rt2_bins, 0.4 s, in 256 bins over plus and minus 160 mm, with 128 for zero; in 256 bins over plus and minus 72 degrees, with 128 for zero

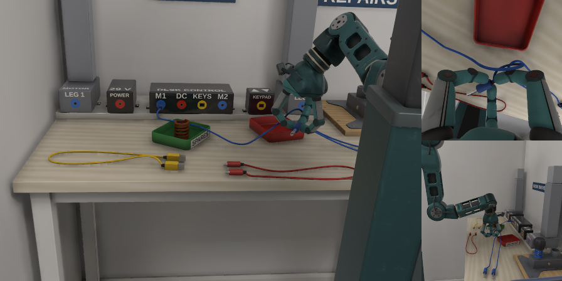R 358 128 834, 8 2 -100, 7 -100 -2, 14, tips 0 -15 135, 12 7 135, -14 8 136. Base. Camera -611 282 1189, 92 5 -38, 7 -100 4

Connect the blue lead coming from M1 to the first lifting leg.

0 129 139 156 121 103 181 255 128 128 128 128 128 128 128 128 128 128 128 128
